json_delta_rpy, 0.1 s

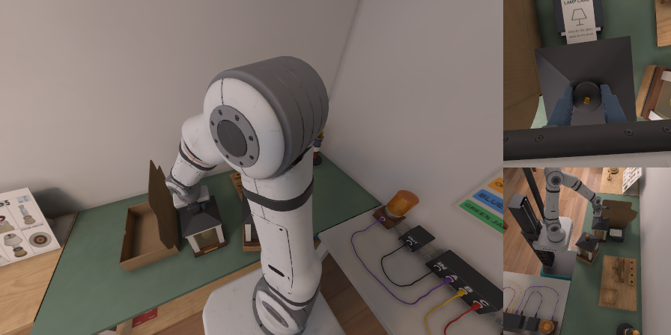R 435 164 246, 27 -2 -96, -5 -100 0, 35. Base. Camera 1 118 799, 68 -29 -67, -39 -92 0

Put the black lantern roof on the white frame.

{"arm": {"position": {"x": -0.2, "y": 0.5, "z": -2.7}, "grip": 0.00}}
